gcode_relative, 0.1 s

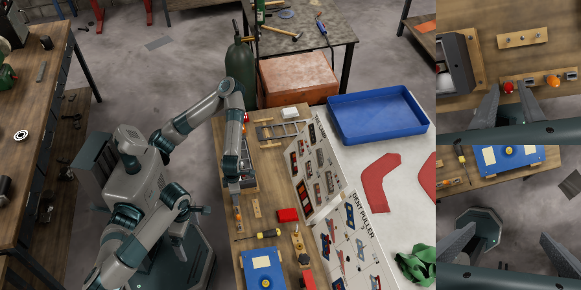R 416 -300 346, 0 0 -100, 0 -100 0, 128. L 462 79 43, 0 0 -100, 38 -93 0, 36. Base. Camera 805 -856 1541, -25 62 -75, 96 26 -11

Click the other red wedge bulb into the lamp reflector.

T2 G91 G1 X0.3 Y0.2 Z-0.7 A-0.3 B-0.2 C0.0 S0.3
